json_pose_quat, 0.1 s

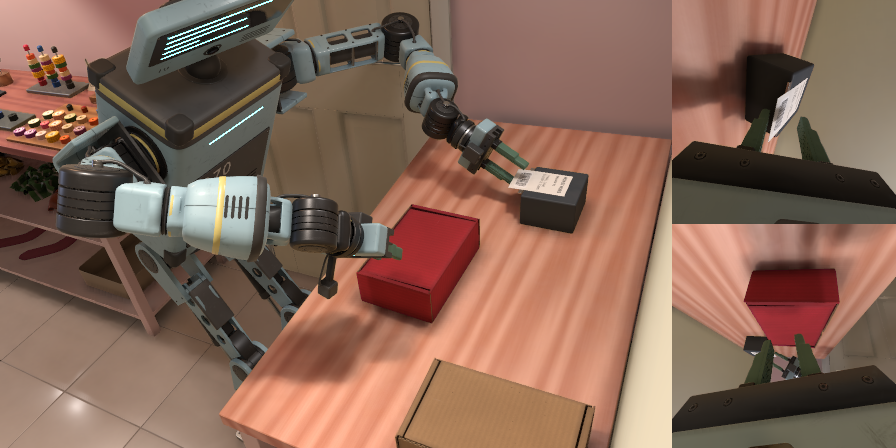R 581 -112 1012, 10 67 -74, -96 -12 -24, 30. L 657 298 948, 90 -11 -41, 42 3 91, 40. Base. Camera 1043 -756 1672, -53 61 -59, 81 56 -15
{"right": {"position": [0.581, -0.112, 1.012], "rotation": [0.313, -0.725, 0.585, 0.182], "gripper": 0.030}, "left": {"position": [0.657, 0.298, 0.948], "rotation": [0.419, 0.605, 0.583, 0.343], "gripper": 0.040}, "base": [0.000, 0.000, 0.000]}

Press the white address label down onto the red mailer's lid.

{"right": {"position": [0.593, -0.088, 1.004], "rotation": [0.257, -0.705, 0.631, 0.198]}, "left": {"position": [0.658, 0.298, 0.949], "rotation": [0.419, 0.604, 0.584, 0.344], "gripper": 0.007}}
